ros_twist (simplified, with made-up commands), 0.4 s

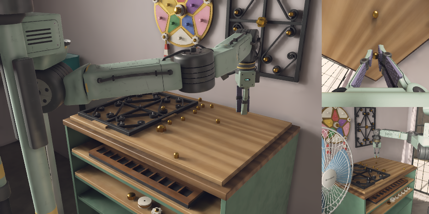R 825 -231 71, 4 -2 -100, 78 62 2, 14. Base. Camera -136 -697 477, 70 62 -36, 66 -75 -2

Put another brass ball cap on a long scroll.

twist: {linear: {x: 0.000, y: -0.010, z: 0.008}, angular: {x: -0.29, y: -0.26, z: 1.32}}
gripper: {position: 0.008}
cmd_vel: {linear: {x: 0.000, y: 0.000}, angular: {z: 0.000}}
